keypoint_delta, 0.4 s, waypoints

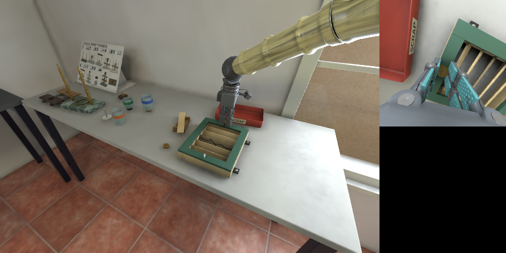R 163 430 635, 0 100 0, -37 0 -93, 21. Base. Camera 497, 0 59 81, 100 0 0

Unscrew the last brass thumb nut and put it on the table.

R500498500467500490530501511 B500500500
